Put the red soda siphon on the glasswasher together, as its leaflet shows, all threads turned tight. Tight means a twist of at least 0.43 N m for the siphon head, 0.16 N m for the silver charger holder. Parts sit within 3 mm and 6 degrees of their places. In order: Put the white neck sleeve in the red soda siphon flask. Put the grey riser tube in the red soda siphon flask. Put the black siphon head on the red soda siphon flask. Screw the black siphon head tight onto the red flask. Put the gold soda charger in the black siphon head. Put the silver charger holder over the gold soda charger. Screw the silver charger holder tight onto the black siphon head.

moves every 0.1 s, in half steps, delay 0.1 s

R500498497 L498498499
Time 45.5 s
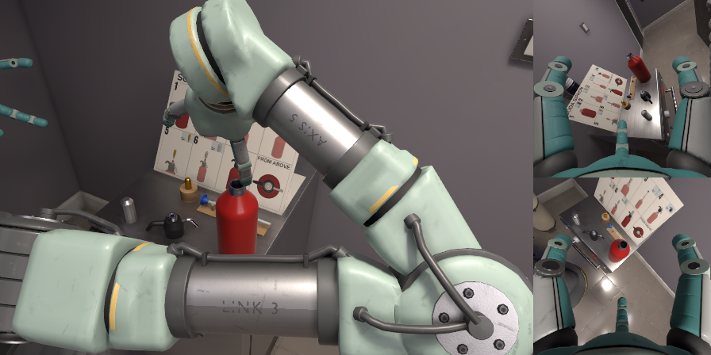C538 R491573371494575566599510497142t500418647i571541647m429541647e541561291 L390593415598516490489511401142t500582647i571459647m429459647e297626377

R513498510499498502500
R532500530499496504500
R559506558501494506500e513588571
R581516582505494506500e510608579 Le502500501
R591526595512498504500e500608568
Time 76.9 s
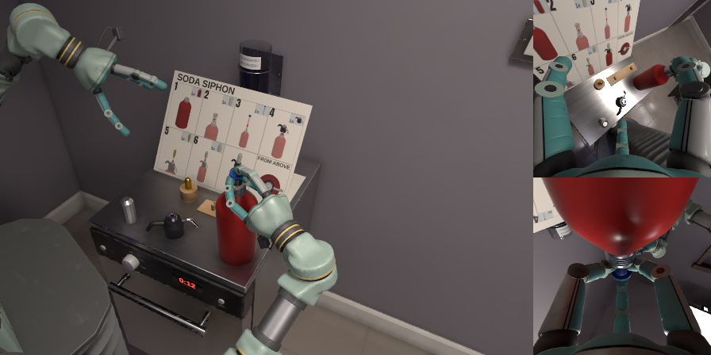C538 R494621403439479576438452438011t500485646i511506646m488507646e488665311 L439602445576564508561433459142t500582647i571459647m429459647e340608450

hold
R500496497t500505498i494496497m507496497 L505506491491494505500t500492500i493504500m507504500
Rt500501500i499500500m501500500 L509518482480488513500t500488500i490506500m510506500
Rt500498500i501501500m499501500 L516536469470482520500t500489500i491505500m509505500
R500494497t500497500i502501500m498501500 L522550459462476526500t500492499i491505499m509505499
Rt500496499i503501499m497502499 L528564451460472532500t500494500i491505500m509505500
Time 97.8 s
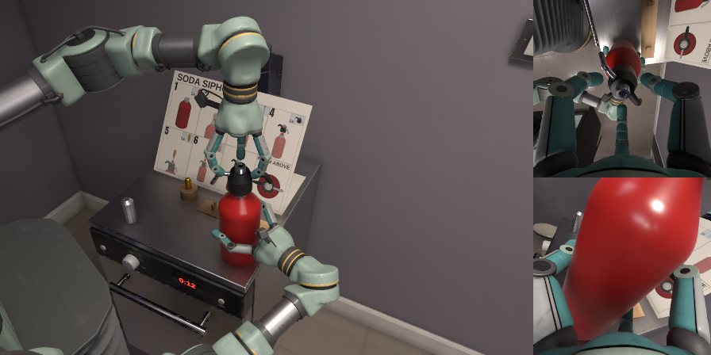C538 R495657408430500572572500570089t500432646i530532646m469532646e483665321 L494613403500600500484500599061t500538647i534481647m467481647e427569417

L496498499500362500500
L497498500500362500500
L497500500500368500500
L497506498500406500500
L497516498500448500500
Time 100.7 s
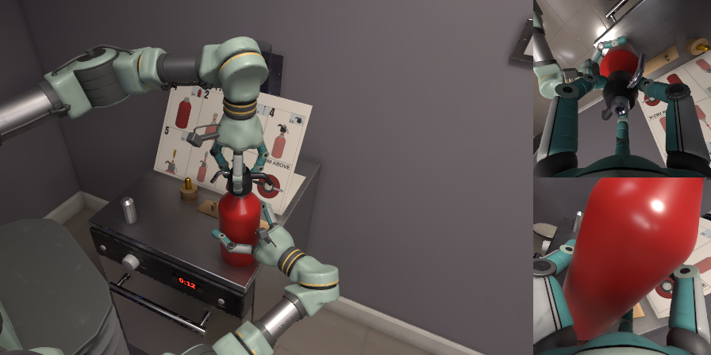C538 R495657408430500572572500570089t500432646i530532646m469532646e483665321 L494621403499600500423500564044t500527646i527484646m471485646e428577420

L496498499498642499500
L497498498498642499500
L497498498498642499500
L497498498500642500500
L497498498500642500500
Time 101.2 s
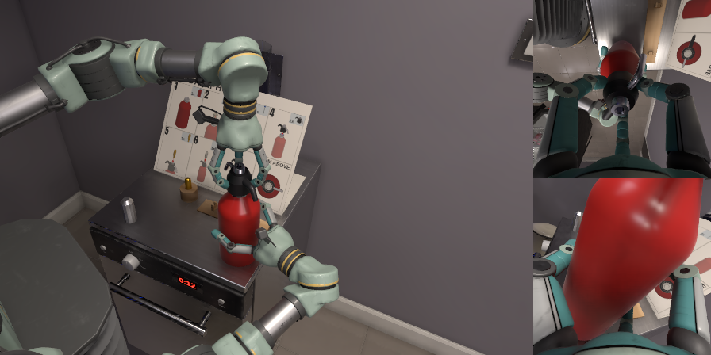C538 R495657408431500572572499569089t500432646i530532646m469532646e483665321 L495621404500600500504500600044t500527646i527484646m471485646e426573419

L495498496500644500500
L494498498499644502500e502492494
L494498498499644502500i470519483m535515482
L494498498499642502500
L494498498500642500500
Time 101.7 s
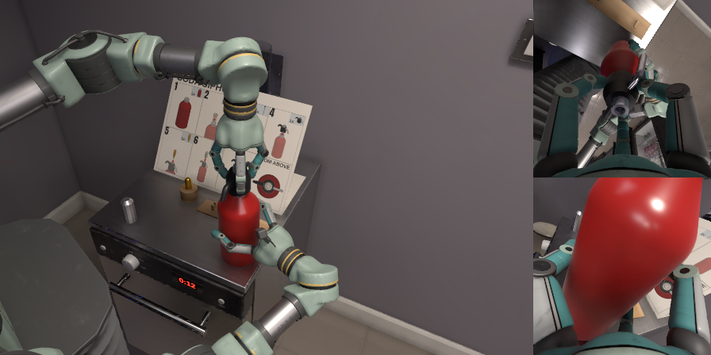C538 R495657409431501572572499569088t500431646i530532646m470533646e483665321 L495621404500600500588500548044t500528646i527484646m471485646e426570419

L494500498500642500500
L493500500502642501500
L494500501502642501500
L494500501500644503500
L494500501500644503500
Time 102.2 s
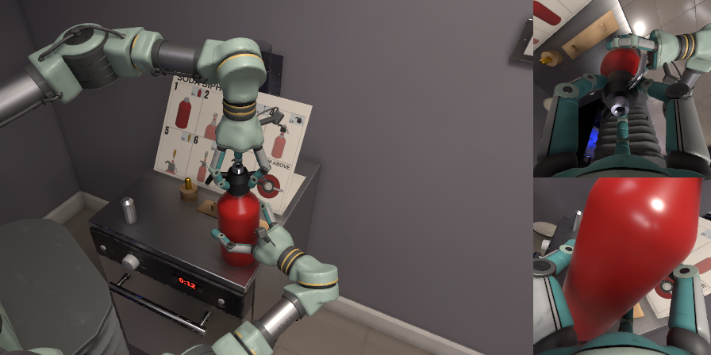C538 R495657409431501572572499569088t500431646i530532646m470533646e483665321 L495621403501600500581500441044t500528646i527485646m472485646e425566418

L494500501502642501500
L494498501500642500500m535515481e502498497
L495498504500642500500
L495498504502642501500
L495498504502642501500
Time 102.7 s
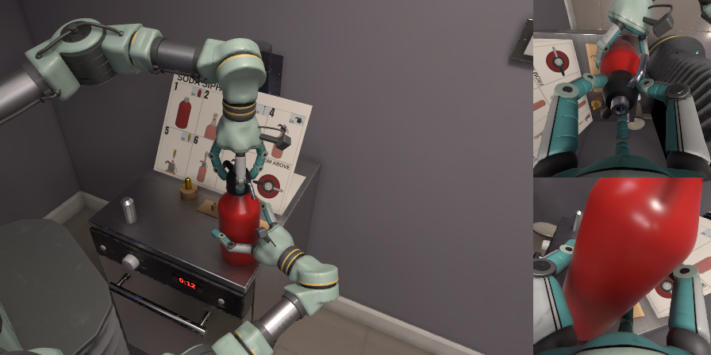C538 R495657409431501572572500569088t500431646i530532646m470533646e483665321 L495622403501600500501500400044t500527646i528485646m472484646e425565417

L496498502502642501500
L496498502500636500500
L498498503500598500500
hold
hold
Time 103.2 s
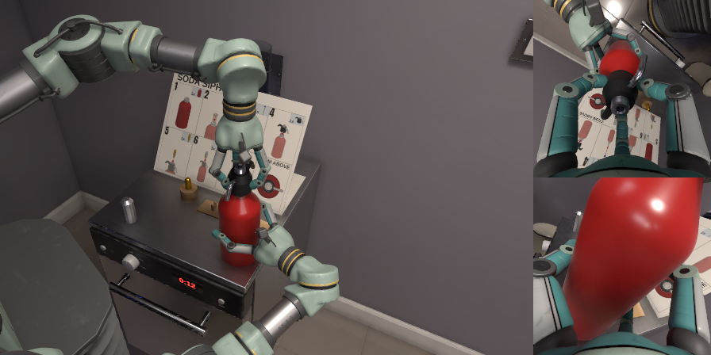C538 R496657408431501572572500569088t500432646i530532646m470533646e483665321 L494622403500600499416500445044t500527646i528485646m473484646e425563417

hold
Li468517482
hold
Lt500487495i483509493m519508493
L496496502501494498500t500501500i500501500m501500500
L496494502t500502500i501500500m499499500
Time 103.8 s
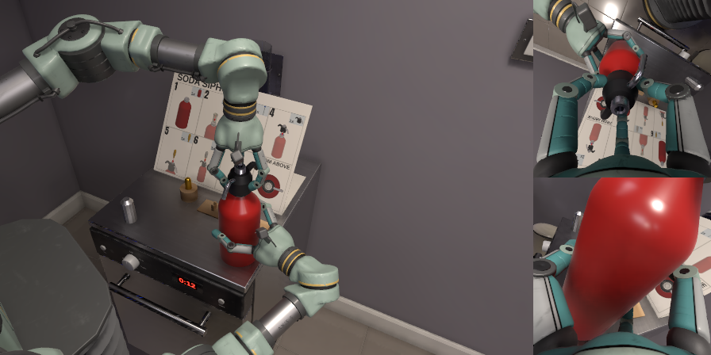C538 R495657408431500572572500569088t500432646i529532646m470532646e483665321 L494622403500600499414500449046t500528646i529484646m472484647e425563417

L496492502t500502500i501499500m498499500
L497482500t500502500i502498500m497498500
L497466500500498500500t500507500i504496500m495497500
L497456498500492500500t500509500i504496500m496498500
L496458499500480500500t500506500i502498500
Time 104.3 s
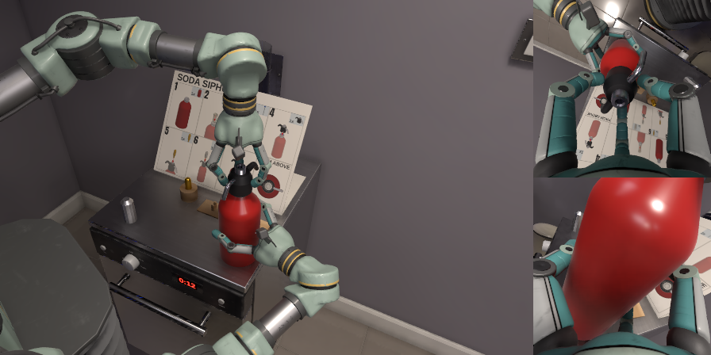C538 R496657408430500572572500570088t500432646i529532646m470532646e483665321 L495618404500600500416500446060t500537647i534481647m467481647e424561415

L496470499500452500500t500502500i499500500
L496484499500416500500
L496492499500388500500e507512500
L497498498500372500500
L497498500500368500500
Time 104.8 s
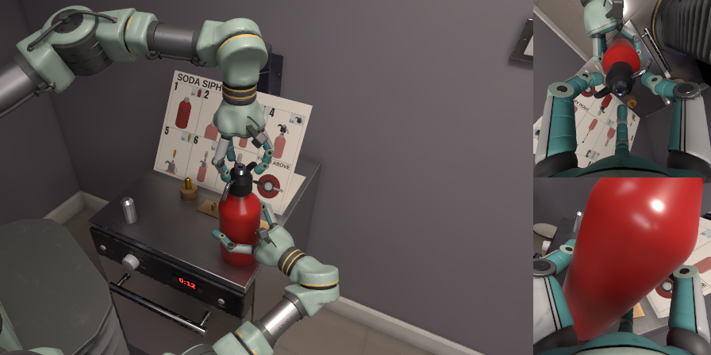C538 R495657408430500572572500570088t500432646i529532646m470532646e483665321 L494614403500600500451500413061t500539647i533481647m467481647e424559414

L497498500500366500500
L496498499500366500500
L496498499500366500500
L496498499500366500500
L496498499500366500500
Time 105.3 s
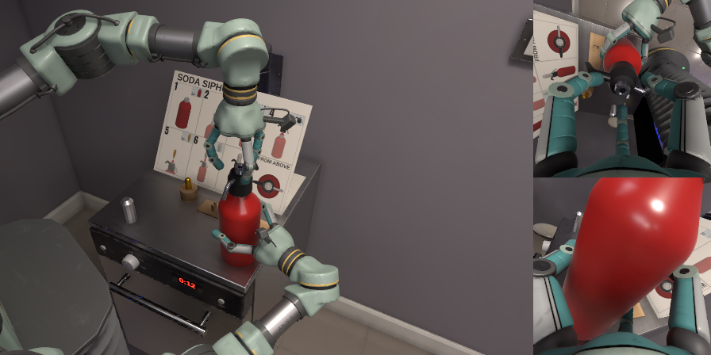C538 R495657408430500572572500570088t500432646i529532646m470532646e483665321 L494614404500600500553500415061t500539647i533481647m467481647e425561415

L497498498500366500500
L496498499501366498500
L497496500501366498500e509518502
L496496499500366500500
L496498499500366500500
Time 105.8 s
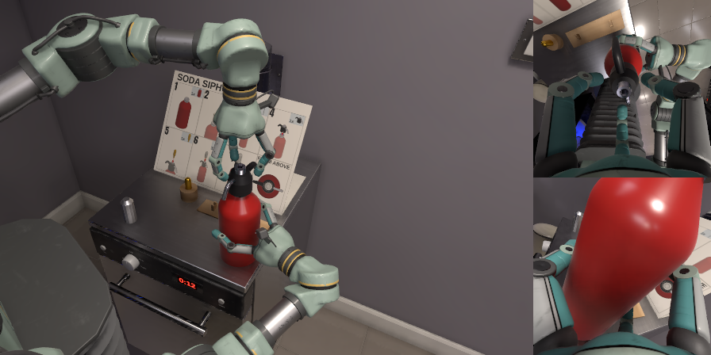C538 R495657408430500572572500570088t500432646i529532646m470532646e483665321 L494614403500600500599500486061t500539647i533481647m467481647e425562416

L496498499500366500500
L496498499500366500500
L498498499500366500500
L497498498500366500500
L498498499500366500500
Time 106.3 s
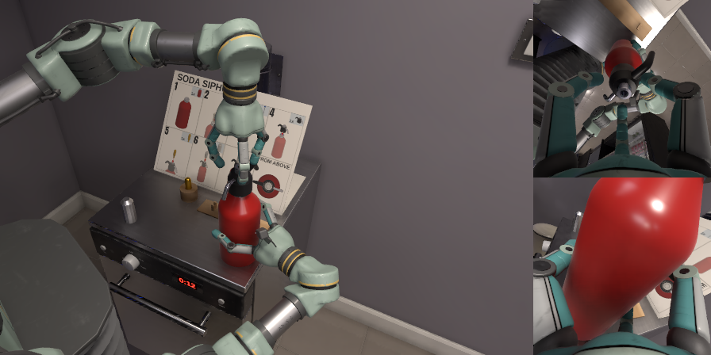C538 R495657408430500572572500570088t500432646i529532646m470532646e483665321 L494614403500600500560500580061t500539647i533481647m467481647e426565416

L496498499500366500500
L496498499500366500500e509522502
L496498499500366500500
Ri489477496 L496496499500366500500
L497498500500366500500
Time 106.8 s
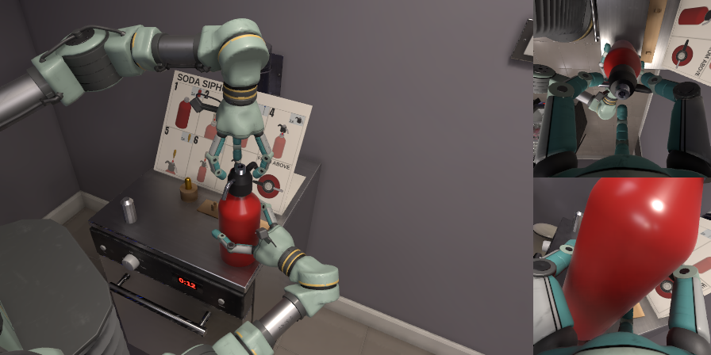C538 R495657408430500572572500570088t500432646i529532646m470532646e483665321 L494614403500600500468500595061t500539647i533481647m467481647e426569417

L497498500500366500500
L497502498500388500500
L497510498500430500500
L496522499
L496536499
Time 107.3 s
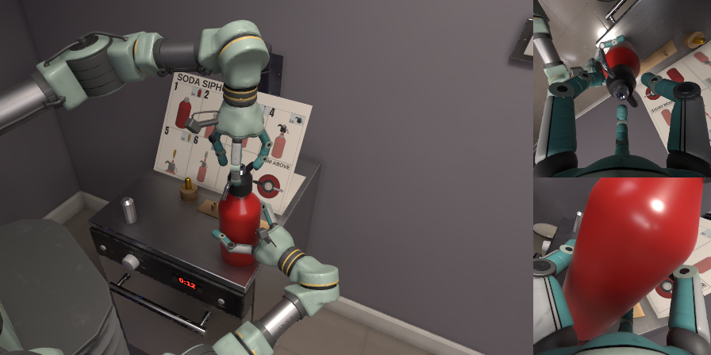C538 R495657408430500572572500570088t500432646i529532646m470532646e483665321 L494616403500600500415500553061t500539647i533481647m467481647e427572418

L496538499
L496530499
L497514500
hold
hold
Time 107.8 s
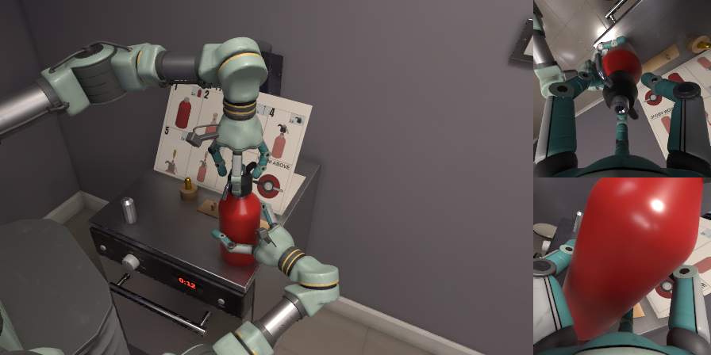C538 R495657408430500572572500570088t500432646i529532646m470532646e483665321 L494622404500600500415500552061t500539647i533481647m467481647e427576420

L497498498
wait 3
Lt500496500i496502500m504502500
Lt500495500i495502500m505503500
Lt500495500i495502500
Lt500495500i495503500m505503500
Lt500495500i495503500m500500499
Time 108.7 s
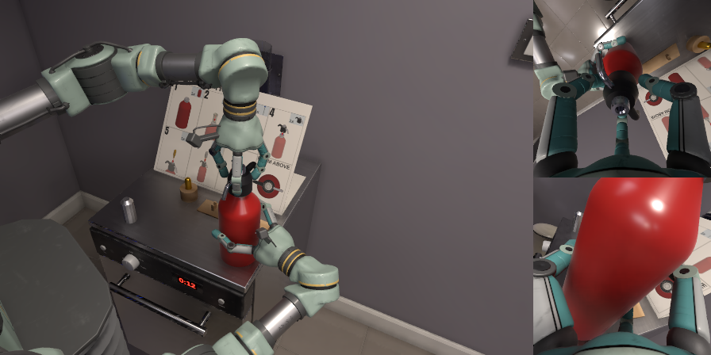C538 R495657408430500572572500570088t500432646i529532646m470532646e483665321 L494622403500600500415500552052t500534647i529483647m470483647e427576420

Lt500495500i500501500
Lt500495500i500500499
Lt500492497i487508495m514508496
Lt500483493i474515488m526515490
Lt500475488i466520481m534520482
L497496500500508500500i467519481m533518482
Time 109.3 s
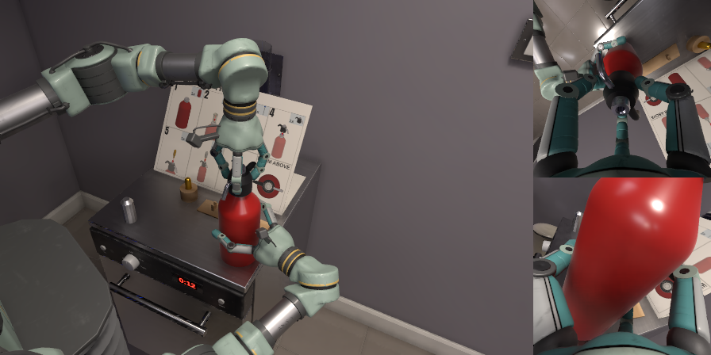C538 R495657408430500572572500570088t500432646i529532646m470532646e483665321 L494622403500600500415500552045t500529646i527485646m471484646e427576420

L497496500500544500500
L497496500500588500500
L496496499501622498500e502492497
L496496499500636500500
L496498499500640500500
